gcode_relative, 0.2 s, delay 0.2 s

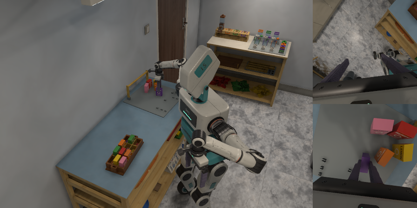R -7 -769 76, 0 0 -100, -65 -76 0, 29. L 330 399 376, 0 0 -100, 0 -100 0, 128. Base. Camera 830 1096 1481, -31 -73 -61, -91 41 -2

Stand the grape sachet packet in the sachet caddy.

T1 G91 G1 X6.5 Y4.5 Z41.6 A0.0 B0.0 C0.9 S26.8
